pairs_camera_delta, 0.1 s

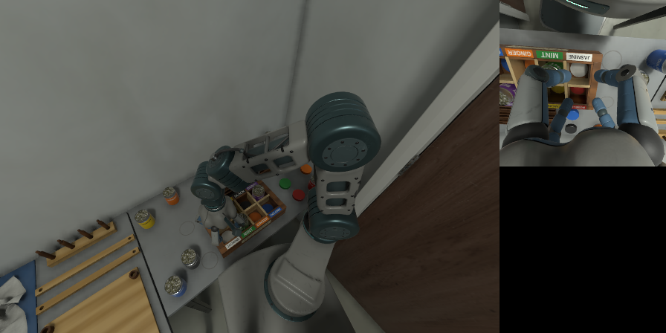R -95 200 650, 0 64 77, -100 -6 5, 61, tips 0 -40 157, 40 0 158, 0 40 158, -41 0 158. Base. Camera 756, 0 -64 -77

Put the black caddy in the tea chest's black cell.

position x=-42 y=+26 z=-18 rotation rx=+0.0 ry=-1.6 rz=-1.9 grip=-1 thumb thumb_x=+0 thumb_y=+0 thumb_z=+0 index index_x=+1 index_y=+0 index_z=+0 middle middle_x=+0 middle_y=+0 middle_z=+0 ring ring_x=+0 ring_y=+0 ring_z=+0 | base forward=+0 left=+0 turn_left=+0.0
